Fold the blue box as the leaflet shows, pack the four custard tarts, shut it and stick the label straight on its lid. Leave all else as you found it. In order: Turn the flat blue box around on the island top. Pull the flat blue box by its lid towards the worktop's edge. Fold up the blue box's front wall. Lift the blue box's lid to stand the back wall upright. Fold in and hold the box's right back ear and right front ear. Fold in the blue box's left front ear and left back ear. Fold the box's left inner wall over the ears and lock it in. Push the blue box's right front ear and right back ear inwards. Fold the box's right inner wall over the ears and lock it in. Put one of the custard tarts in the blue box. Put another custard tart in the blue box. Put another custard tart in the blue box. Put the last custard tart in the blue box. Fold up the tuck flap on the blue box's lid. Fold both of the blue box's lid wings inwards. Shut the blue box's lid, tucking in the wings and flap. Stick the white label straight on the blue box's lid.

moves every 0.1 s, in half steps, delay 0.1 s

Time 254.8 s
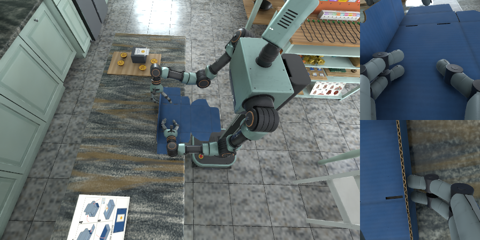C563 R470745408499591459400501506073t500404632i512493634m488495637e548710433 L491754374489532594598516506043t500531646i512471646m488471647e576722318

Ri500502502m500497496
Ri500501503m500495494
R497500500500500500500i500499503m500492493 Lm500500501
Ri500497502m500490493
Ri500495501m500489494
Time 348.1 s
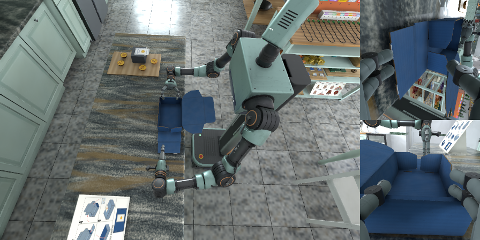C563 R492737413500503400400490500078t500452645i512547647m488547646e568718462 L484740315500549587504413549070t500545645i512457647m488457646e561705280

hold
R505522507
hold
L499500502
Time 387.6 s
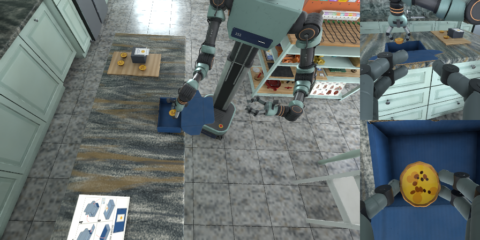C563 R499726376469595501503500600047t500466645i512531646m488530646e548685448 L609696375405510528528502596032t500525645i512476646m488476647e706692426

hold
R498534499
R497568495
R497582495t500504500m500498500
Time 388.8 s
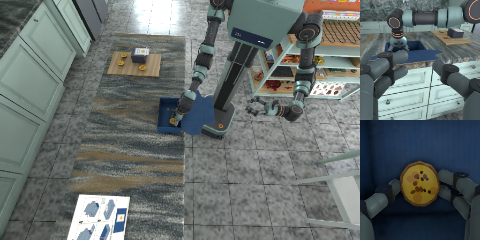C563 R499752375469595501503500600046t500467645i512531646m488530646e546684448 L609696374405510528528502596032t500525645i512476646m488476647e706692426

hold
hold
hold
R499496502
hold
R502496501
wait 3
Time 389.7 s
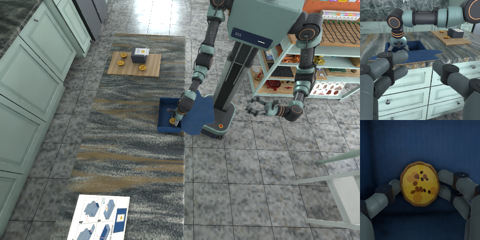C563 R499752375469595501503500600046t500467645i512531646m488530646e546684447 L609696374405510528528502596032t500525645i512476646m488476647e706692426

Rt500501500i500499500m500499500
Rt500499500i500501500m500501500
Rt500498500i500502500m500502500
Rt500496500i500504500m500504500
Rt500495500i500505500m500505500
Rt500494500i500506500m500507500
Rt500496500
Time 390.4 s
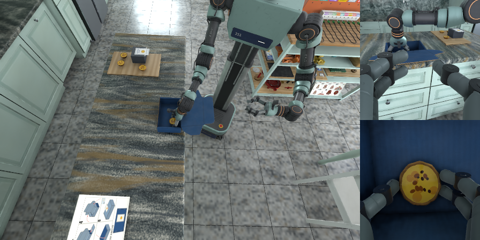C563 R499752375469595501503500600053t500463646i512534646m488533646e546684447 L609696374405510528528502596032t500525645i512476646m488476647e706692426

Rt500498500
hold
hold
hold
R499462504t500493500i500508500m500508500
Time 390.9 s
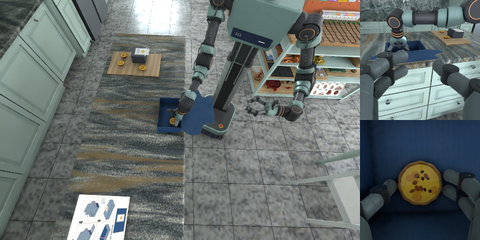C563 R499752375469595501503500600061t500460645i512538646m488539646e546684447 L609696374405510528528502596032t500525645i512476646m488476647e706692426

R499424504
R500408503
R499414504500498500500
R488420516500490500500i500501500m500501500
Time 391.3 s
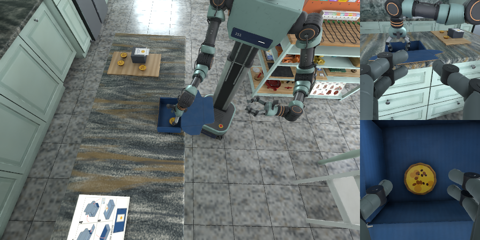C563 R499737375469595501502500600075t500454646i512546646m488546646e548685448 L609696374405510528529502596032t500525645i512476646m488476647e706692426

R475434532501480498500
R463458550503472497500
R455484559504466498500
R452498562504464498500
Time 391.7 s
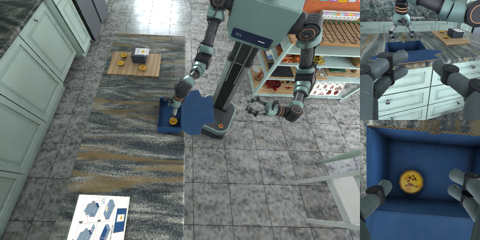C563 R493725382470595497486499599076t500453645i512546646m488546646e545688453 L609696374405510528529502596032t500525645i512476646m488476647e706692426

R451498563503464497500
R453498560503464497500
R453498560503462497500
R455496559501464498500
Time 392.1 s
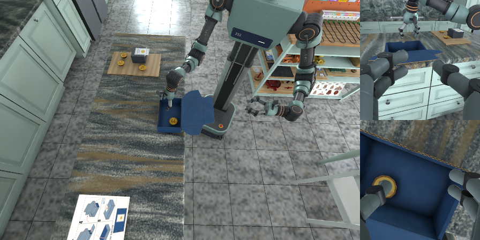C563 R483725394474596491459498591076t500453645i512546646m488546646e535692466 L609696374405510528529502596032t500525645i512476646m488476647e706692426

R453496560501464498500
R452498562503464497500
R452498562503464497500
R453496560503464497500
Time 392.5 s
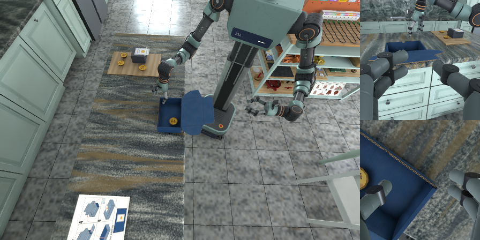C563 R473725407478597486436497577076t500453645i512546646m488546646e523692481 L608696375405510528529502596032t500525645i512476646m488476647e706692426

R453496560504462498500
R453496560501462498500
R453498560501464498500
R453498560503464497500
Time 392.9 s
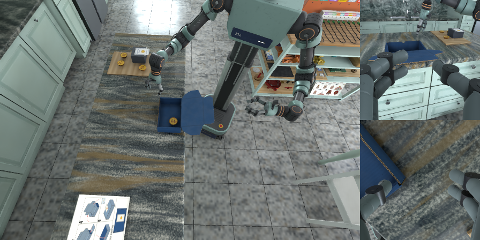C563 R463725419484597482418497557076t500453645i512546646m488546646e510686496 L608696374405510528529502596032t500525645i512476646m488476647e706692426

R455496561503462497500
R458496558503464497500
R455496559503464497500
R453496560501464498500
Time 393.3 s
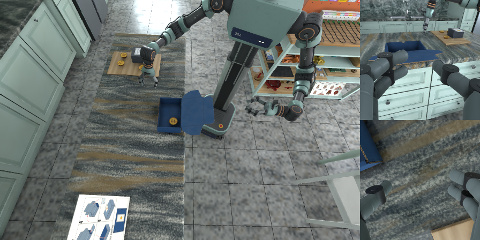C563 R454724432491598481405498532076t500453645i512546646m488546646e501676509 L608696375405510528529502596032t500525645i512476646m488476647e706692426

R453496560501462498500
R455498559503462500500
R455496559504464498500
R456496557503464497500
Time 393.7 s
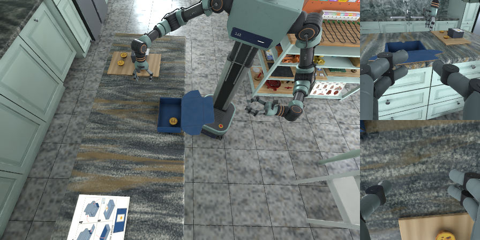C563 R443724444498598481400499505076t500453645i512546646m488546646e496666516 L608696375405510528528502596032t500525645i512476646m488476647e706692426

R459496554501464498500
R476498534500478500500
R494498513
hold
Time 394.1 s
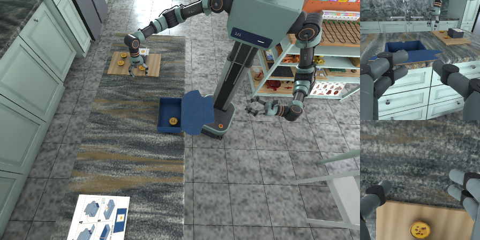C563 R436724453503598482401500485076t500453645i512546646m488546646e493661518 L608696375405510528528502596032t500525645i512476646m488476647e706692426

R504496501502500501500
hold
B499500499
B495497489
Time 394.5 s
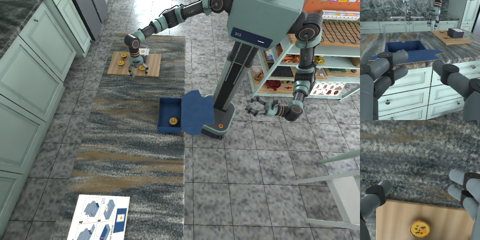C563 R436724453503598483401500485076t500453645i512546646m488546646e493661518 L608696375405510528529502596032t500525645i512476646m488476647e706692426

B487491472
B478486455
B474484448
B477485453
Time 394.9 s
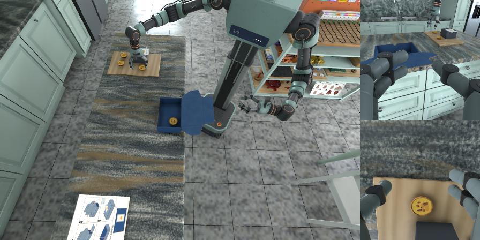C563 R434724477501599483400500495076t500453645i512546646m488546646e495661534 L597697383408510537537502593032t500525645i512476646m488476647e701691426

B483489466
hold
hold
hold
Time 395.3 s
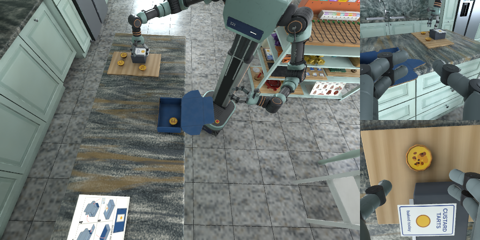C563 R433724502500598481400500503076t500453645i512546646m488546646e500661555 L588695396411511544545503589032t500525645i512476646m488476647e693692427

hold
hold
hold
hold
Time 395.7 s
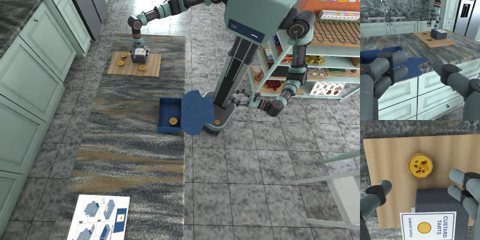C563 R433724499500598483400500503076t500453645i512546646m488546646e500661553 L589696392411510544545502590032t500525645i512476646m488476647e693692427

hold
hold
hold
R502532489
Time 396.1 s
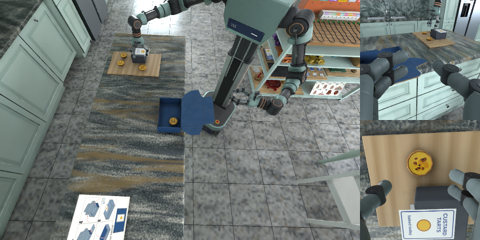C563 R433724500500598483400500503076t500453645i512546646m488546646e500661554 L588696393411510544545502590032t500525645i512476646m488476647e693692427

R502564483
R504576480
R503566481
R503558487
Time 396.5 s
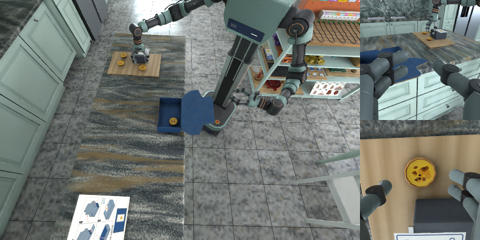C563 R433737496500598482400500503076t500453645i512546646m488546646e501669547 L588696393411510544545502590032t500525645i512476646m488476647e693692427

R504550495
R503546500
R503542500
R502524501
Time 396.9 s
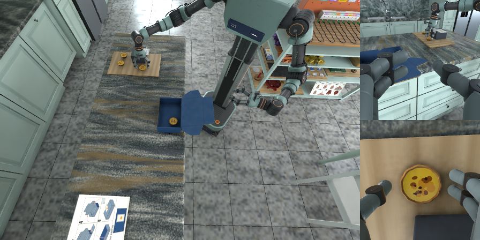C563 R433748495500598482400500503076t500453645i512546646m488546646e503674540 L589696393411510544545502590032t500525645i512476646m488476647e693692427

R503508503
hold
hold
R502496501
